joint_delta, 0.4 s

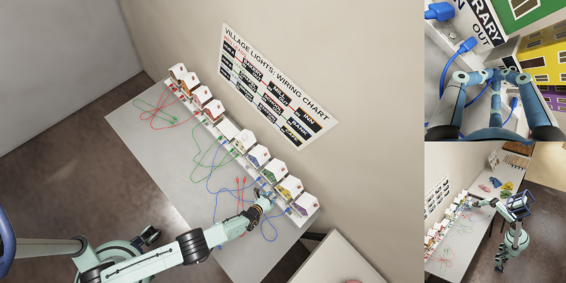R joints 21 62 69 -41 -25 92, 777 -243 62, 88 -6 -47, 18 -88 45, 4, tips 0 -12 144, 4 2 141, -11 9 145. Torso joints 285. Base. Camera 388 -84 1247, 27 23 -93, 74 -67 5

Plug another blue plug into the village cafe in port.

R501490514505494493523t500488502i516509503m490504501 B500500500
